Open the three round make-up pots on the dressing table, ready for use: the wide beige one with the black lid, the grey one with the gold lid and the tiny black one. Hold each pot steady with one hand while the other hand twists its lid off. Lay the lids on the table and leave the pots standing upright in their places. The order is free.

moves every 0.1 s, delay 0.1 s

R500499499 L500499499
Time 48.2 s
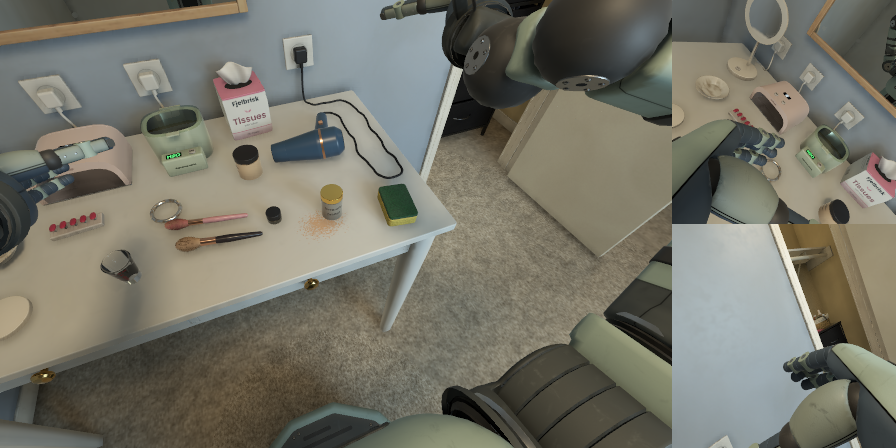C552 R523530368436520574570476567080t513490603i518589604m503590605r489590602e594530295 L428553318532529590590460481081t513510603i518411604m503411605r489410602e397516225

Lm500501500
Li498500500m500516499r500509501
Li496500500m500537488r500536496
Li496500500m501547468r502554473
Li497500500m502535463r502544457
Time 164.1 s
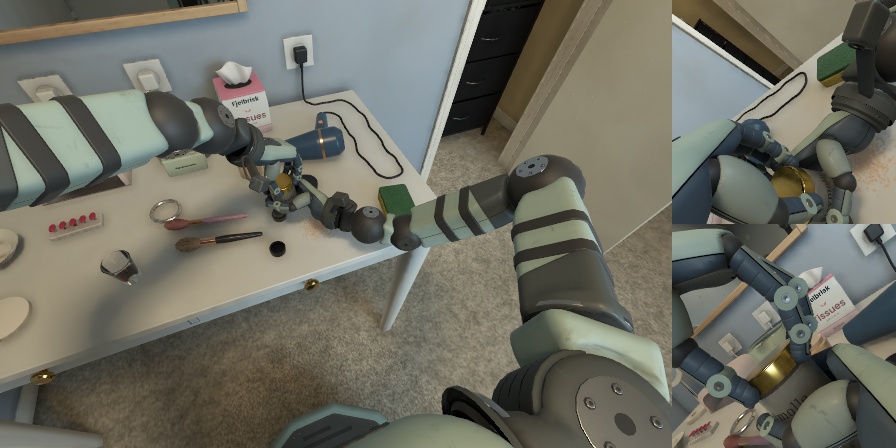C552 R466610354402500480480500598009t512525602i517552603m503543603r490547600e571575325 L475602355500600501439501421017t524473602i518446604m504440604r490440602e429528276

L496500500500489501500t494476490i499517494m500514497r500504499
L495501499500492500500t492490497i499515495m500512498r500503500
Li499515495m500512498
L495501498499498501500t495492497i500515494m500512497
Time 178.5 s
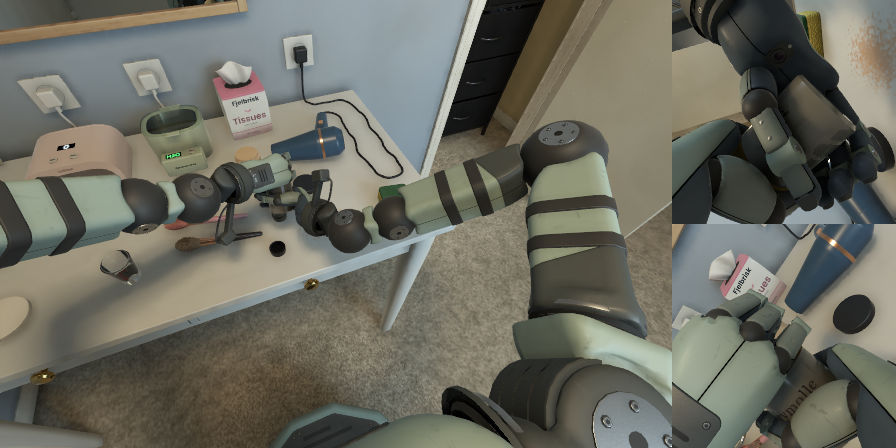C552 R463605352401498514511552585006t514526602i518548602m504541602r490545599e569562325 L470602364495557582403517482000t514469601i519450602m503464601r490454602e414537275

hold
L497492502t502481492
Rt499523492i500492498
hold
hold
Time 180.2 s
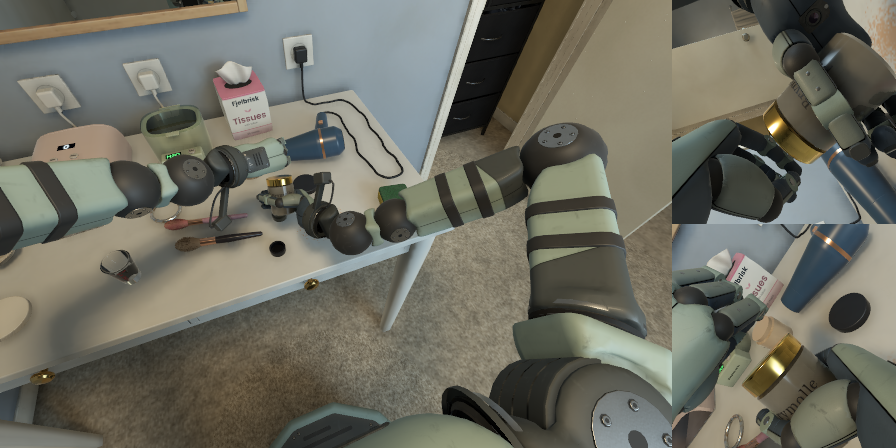C552 R464607352401498515511553584004t515527601i517548601m504540601r490548600e569563325 L469597368495557582403517482000t514461601i518450604m503463603r490456602e414536274

Lt499503502m500493501r500498500
Lt500506500i500499500m500489500r500493500
Lt500510500i500495500m500489500r500488500
Lt500512500i500491500m500488500r500487500
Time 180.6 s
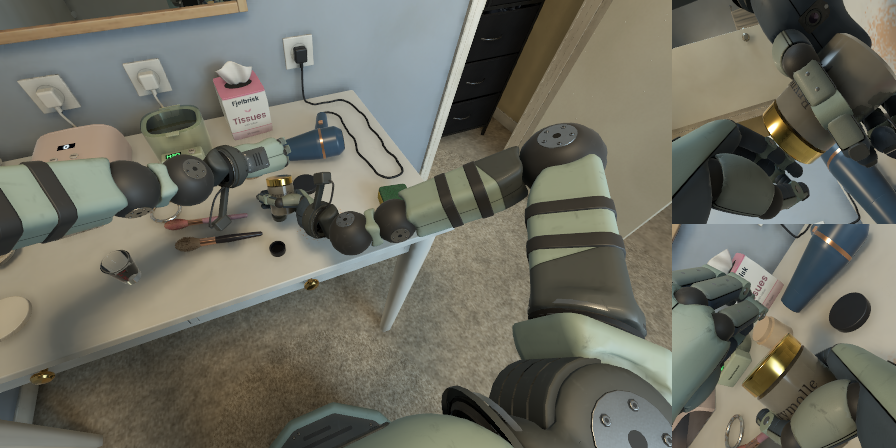C552 R464607352401497515511553584004t515527601i517548601m504540601r490548600e569563325 L468597368495557582403517482009t513471604i518449606m503450605r490451602e414536274

Lt500512500i500489500m500488500
Lt500512500i500489500m500488500r500490500
Lt500512500i500489500m500488500r500489500
Lt500512500i500489500m500488500r500488500
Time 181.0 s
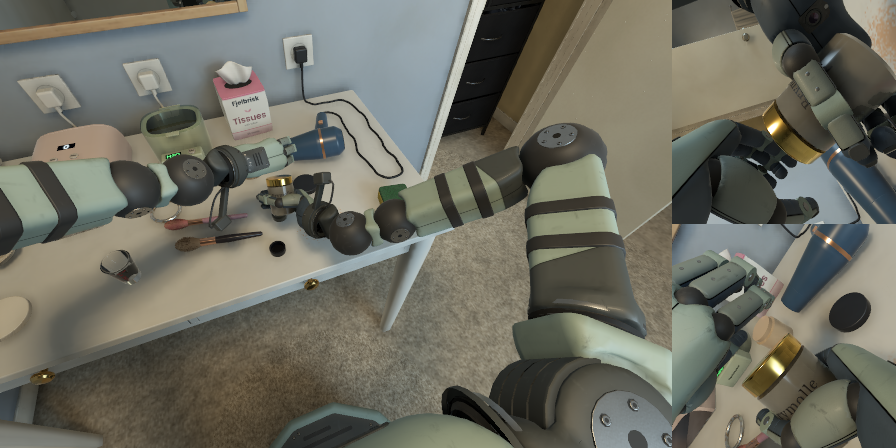C552 R464607352401497515511553584004t515527601i517548601m504540601r490548600e569563325 L468597368495557582403517482037t513486605i518436606m503436605r490437602e414536274

Lt500512500i500489500m500488500r500487500
Lt500510500i500490500m500490500r500489500
Lm500494500
hold
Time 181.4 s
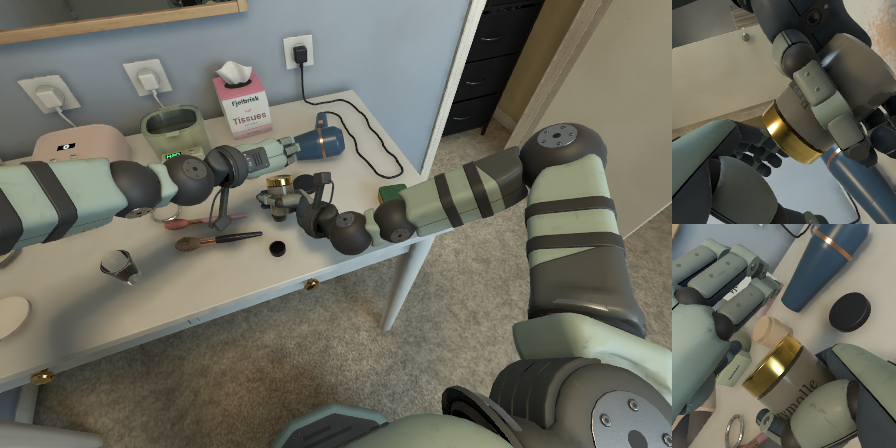C552 R464607352401497515511553584004t515527601i517548601m504540601r490548600e569563325 L468597368495557582403517482061t513497605i518424606m503424605r490424602e414536274

hold
R500499499499498501500 L500499498500501499500
R501498498498494502500 L500498498499503497500
R502497497496488505500 L499498497498505495500
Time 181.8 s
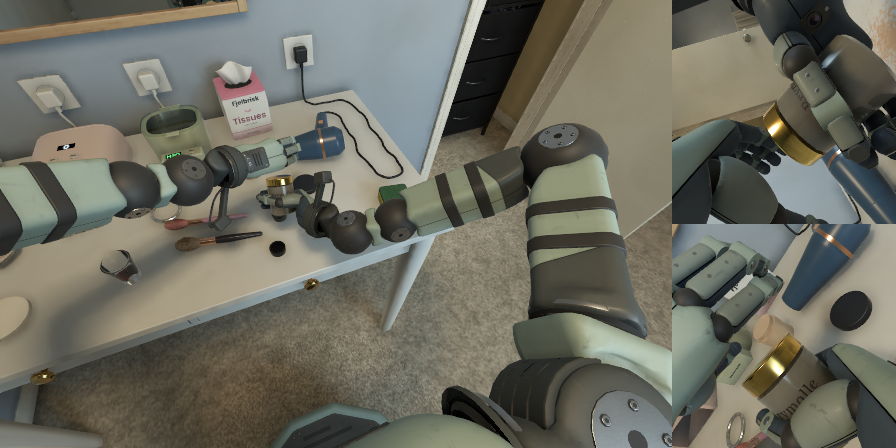C552 R464606352401497512509554584004t515527601i517548601m504540601r490548600e570563325 L469597367496557582403518483064t513499605i518422606m503422605r490422602e414536274

R502495496494482508500 L499498496497508492500
R502495496493478510500 L500498495497510490500
R502494495493477511500 L499498496497511489500
R502494495492476511500 L499498496496511488500
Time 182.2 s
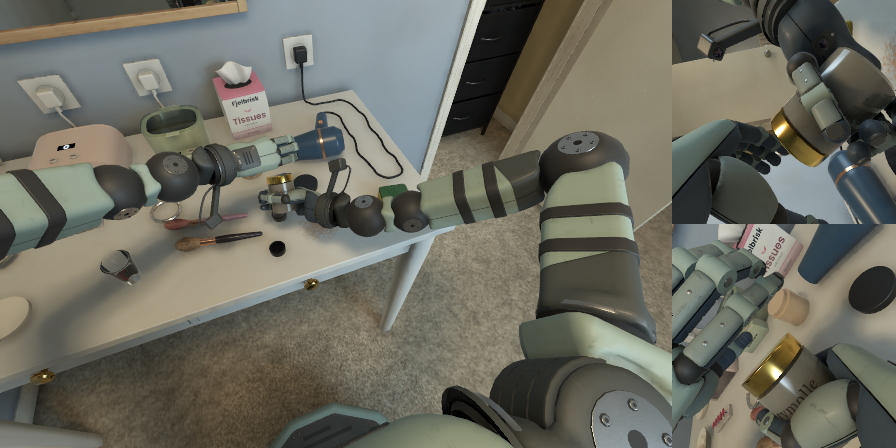C552 R465604350403482483476561576004t515527601i517548601m504540601r490548600e576565323 L469596366516560578405531495064t513499605i518422606m503422605r490422602e408542274

R502494494492475511500 L499498495496511488500
R502495494493476510500 L499498495496511489500
R501495494494478509500 L499498495496511489500
R500496494495484507500 L500499495497510490500
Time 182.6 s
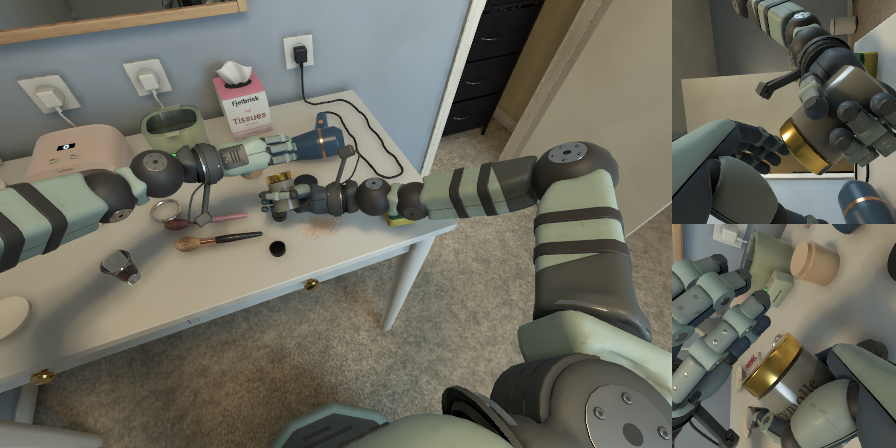C552 R466602347418465455444562555004t515527601i517548601m504540601r490548600e574570324 L469596364538561570412547507064t513499605i518422606m503422605r490422602e405551276

R500498495497490504500 L501501495497509491500
R500498497499495502500 L503504493498506493500
L505509492499503496500
L506511492
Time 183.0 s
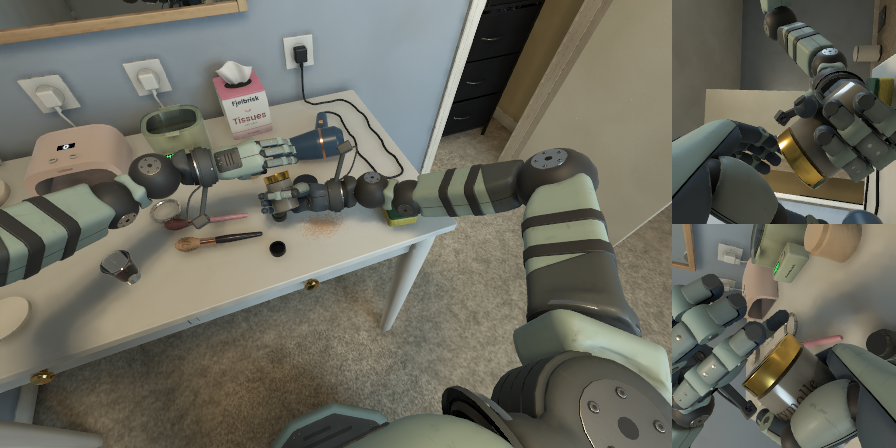C552 R466601346424461448436561547004t515527601i517548601m504540601r490548600e573572325 L471598362550558564418556514064t513499605i518422606m503422605r490422602e404558277

L507511494
L506508496
L504505498
L501502499
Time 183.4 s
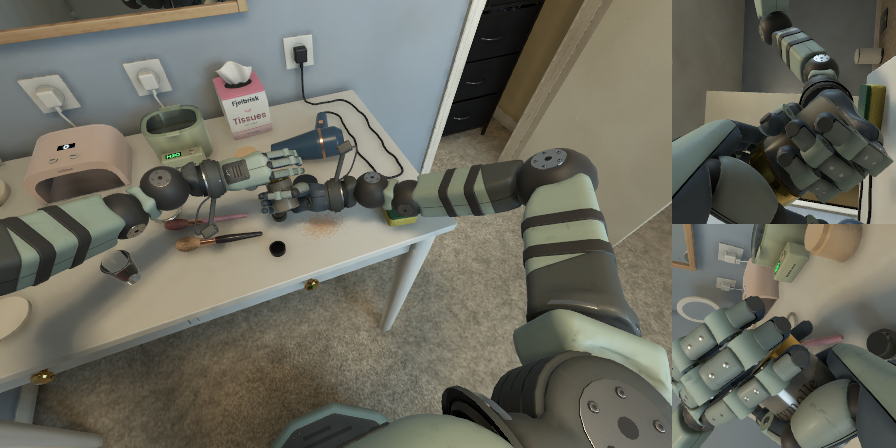C552 R466601346424461448436561547004t515527601i517548601m504540601r490548600e572572325 L473602360550558564418556514064t513499605i518422606m503422605r490422602e404559278

hold
L500500499
hold
Rt502524491m500499500r500498500 Lm500501500r500501500
Lt500496500i499503500m500504500r500504500
Lm500505500r500505500
Lt500496500i500504500m500505500r500505500
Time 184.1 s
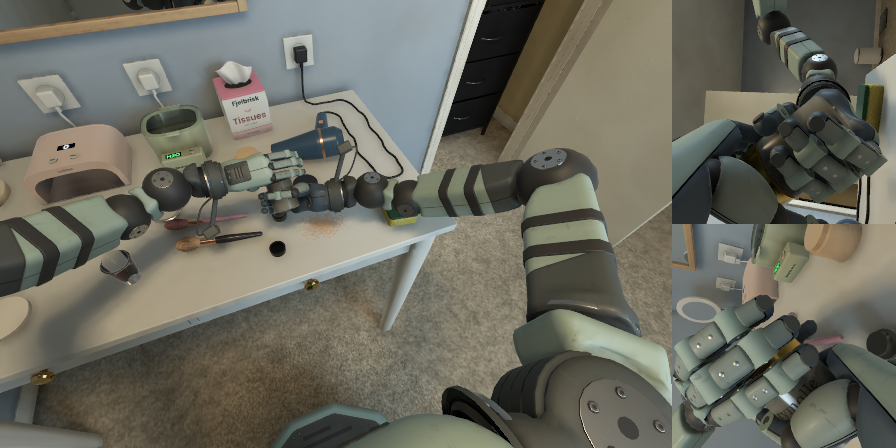C552 R466601346424461448437561547004t516527601i516548601m504541602r490547601e572572325 L473602361550558564418556514061t513498605i518424606m503425605r490425602e404560278

Lt500496500i500503500m500505500r500505500
Lt500496500i500503500m500505500r500505500
Lt500496500i500504500m500505500r500505500
Rt501524490m500498499r500497499 Lt500496500m500505500r500505500
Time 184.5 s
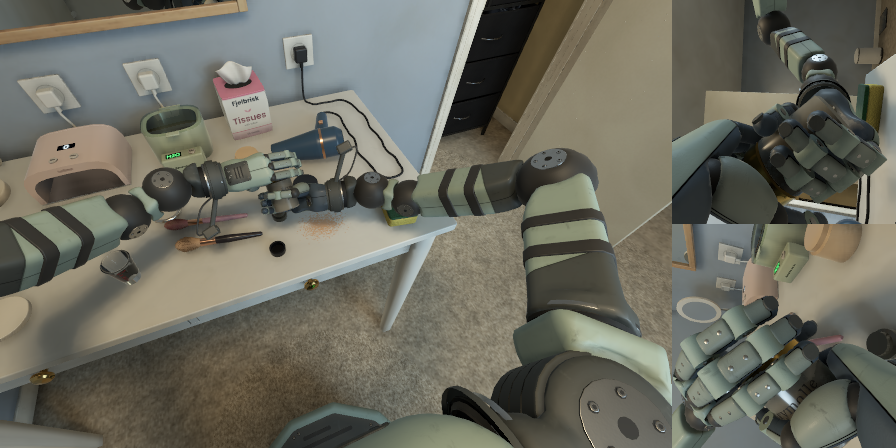C552 R466601346424461448437561547004t516527601i516548602m504541602r490547601e573572325 L473602361550558564418556514051t513493605i518428606m503431605r490431602e404560278

Lt500496500i500504500m500505500r500505500
Lt500496500i500504500m500505500r500505500
Lt500496500i500504500m500505500r500505500
Lt500496500i500505500m500505500r500505500
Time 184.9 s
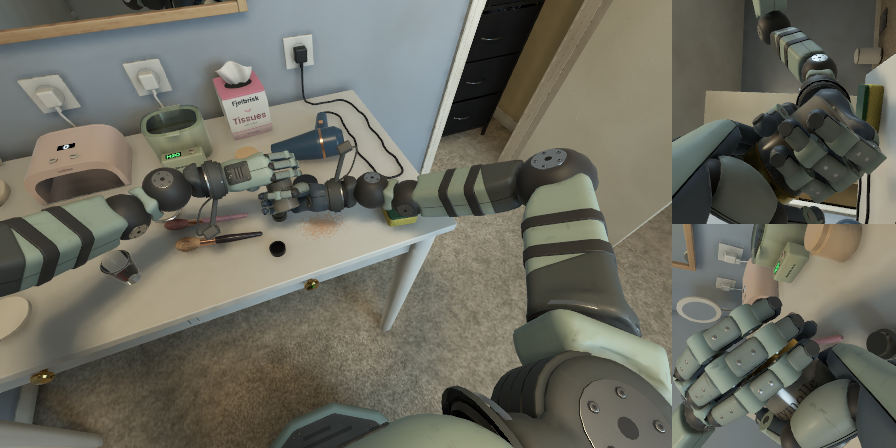C552 R466601346424461448437561547004t516527601i516548602m504540602r490546600e573572325 L473602361550558564418556514041t513488605i517433606m503437605r490437602e404560278

Lt500496500i500505500m500505500r500505500
Lt500496500i500506500m500505500r500505500
Lt500495500i500506500m500505500r500505500
Lt500495500i500506500m500505500r500505500
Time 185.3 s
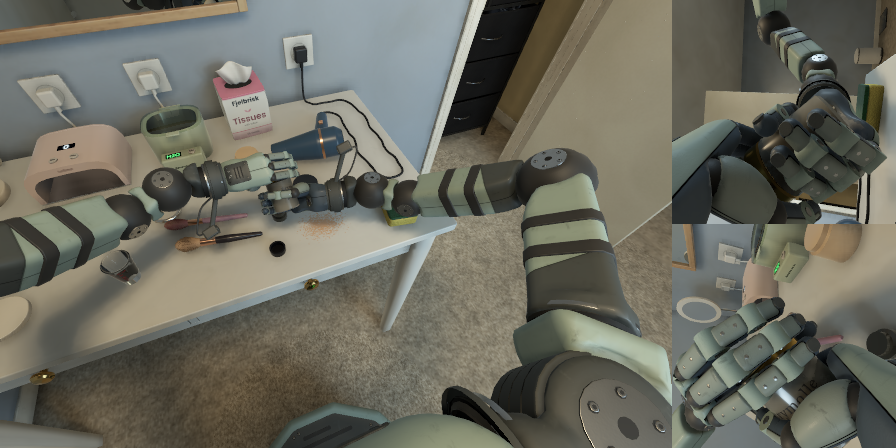C552 R466601346424461448437561547004t516527601i516548602m504540601r490546600e573572325 L473602361550558564418556514030t513484605i517439606m503443605r490443602e404560278

Lt500495500i500506500m500505500r500505500
Lt499500500i500501500m500505500r500505500
Lm500505500r500505500
Lm500505500r500505500
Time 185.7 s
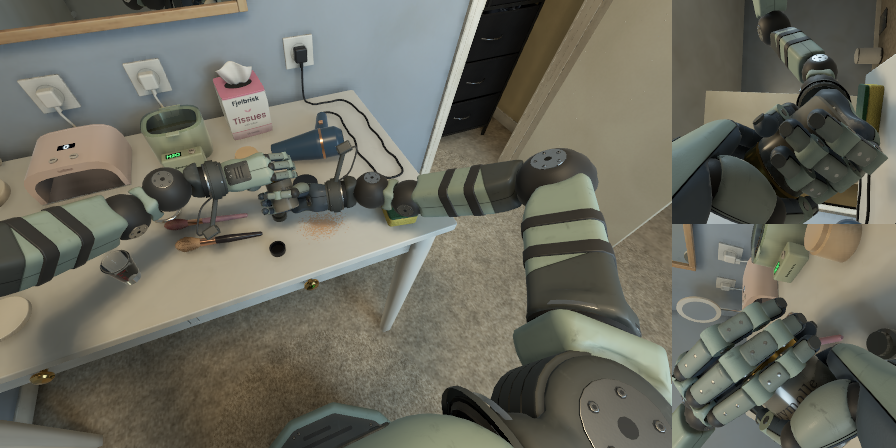C552 R466601346424461448436561547004t516527601i516548602m504540601r490546600e572572325 L473602361550558564418556514023t513481605i518442606m503449605r490449602e404560278

Lt500499500m500505500r500505500
Rt500523491i501491498 Lm500506500r500505500
Lt500496499i500503499m500502499r500501500
Lt501482495i500511497m500503497
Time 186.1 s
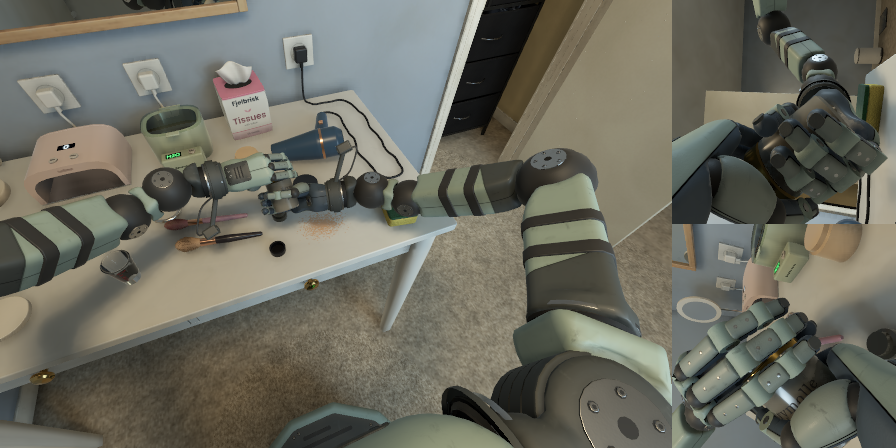C552 R466601346424461448436561547004t515527601i517549602m504540602r490546600e572572325 L473602361550558564418556514021t512482605i518442606m503455606r490455602e404560278

Lt503473491i500516495m500505496
Lm501506497
R500499499 Lt502482494i499514496
Lt502480493i499515496
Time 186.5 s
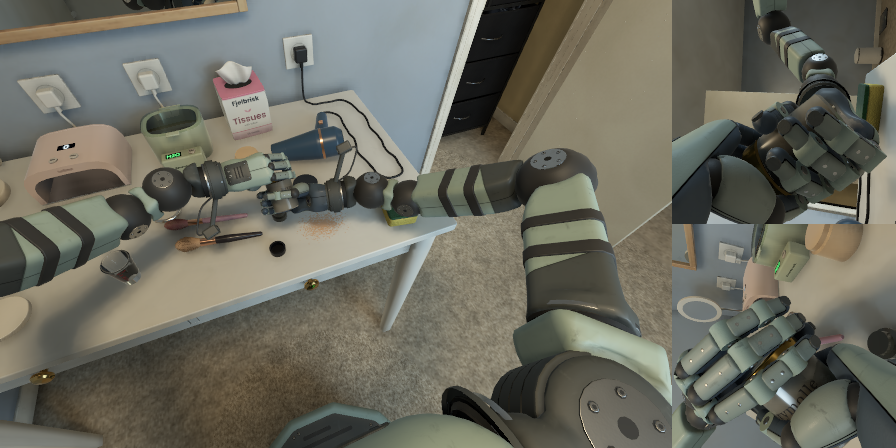C552 R466601346424461448436561547005t515527601i518549603m504540602r490546600e572572325 L473602361550558564418556514007t513472602i518446604m504459603r490454602e405560278

Lt503477490i499517494m500504498
Lt504474489i498518494
R500499500499499500500 L500499498501502499500
R501499499499497502500i499489496 L500498498502504497500i499516495
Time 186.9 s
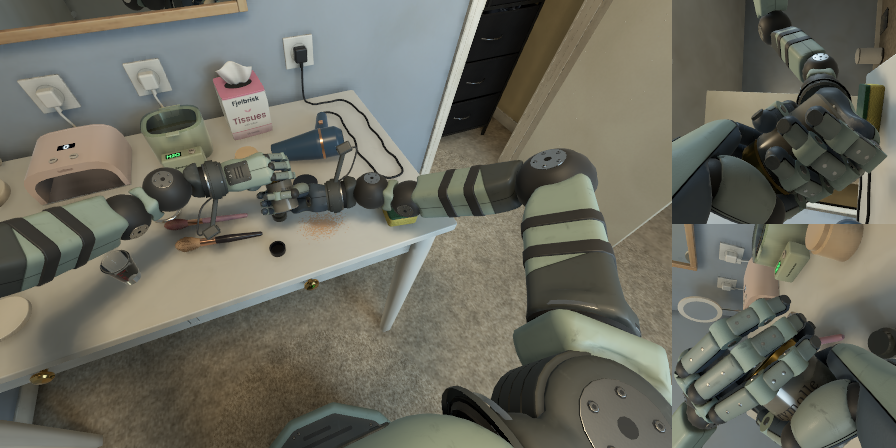C552 R466601346424460448436561547005t515527601i518549603m504540602r490546600e572572325 L473602361551558564419556514006t512472602i517447603m504460602r490454602e405561278

R501499499499496503500 L501498498502505496500i500516495m500502499
R501499499498496503500 L501497498502505496500
R501499499498496503500 L501497497503506496500
R501499499498495504500 L500497496503506495500
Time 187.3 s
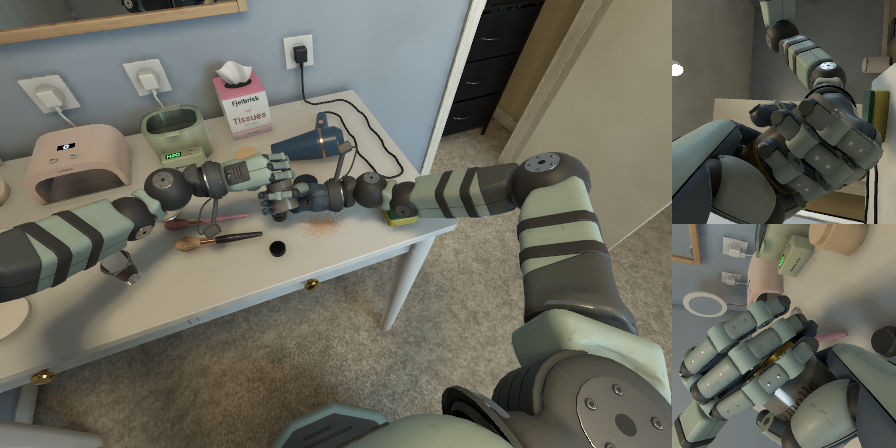C552 R467601345428457446432559543005t514527601i518548602m504540602r490546600e572574325 L474602361557555562422559519005t512472602i518447603m504461602r490454602e405565279

L500497496503505496500
Lm500499501
hold
Rt503525490i499491497m500499500
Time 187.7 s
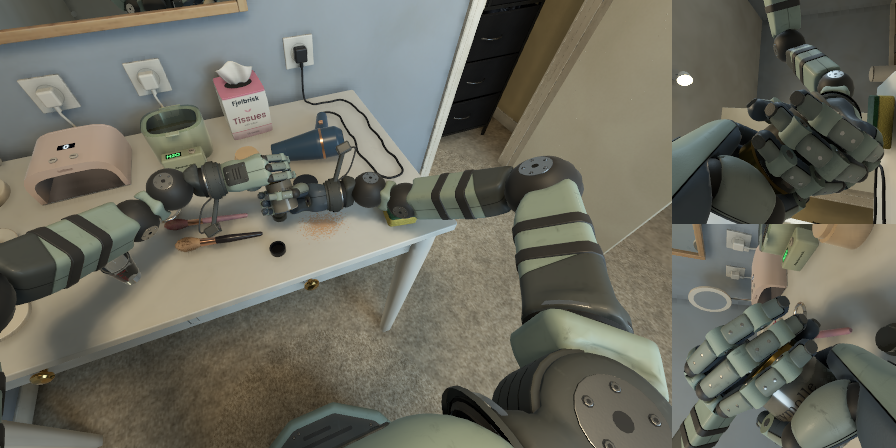C552 R467600345430455444430558541005t514527602i518548602m504540602r490546600e571576325 L474602361561551561425561524004t512472602i517447603m504462601r490454602e406568280

hold
hold
R500499499499499501500 L500497498500501499500
R499499498500500500500 L501498499500500500500
R498498497500500500500 L501498499500499501500
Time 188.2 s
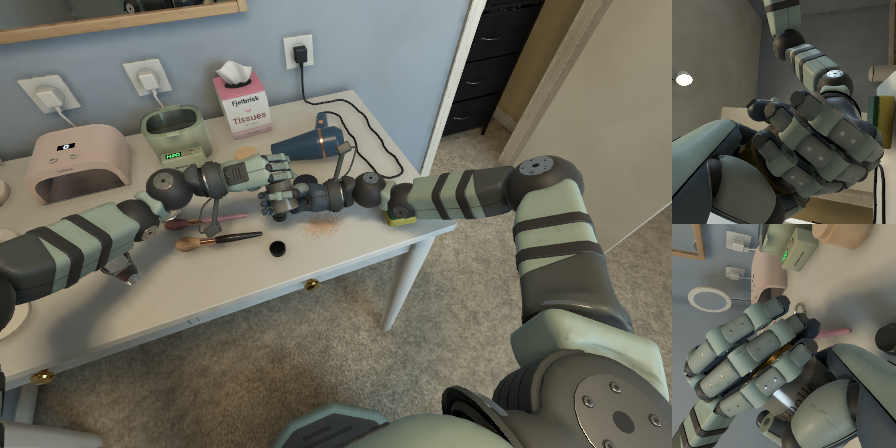C552 R467600345429455445430559541005t514527602i518548602m504541602r490546600e571575325 L474602361560552561424561523004t513472602i517447603m504462602r490454602e406567280

R497498496500500499500 L502499499499498501500
R497498495500501499500 L502500500499498501500
R496498495501501499500m500497498 L502500501500498501500
L502500501500499501500
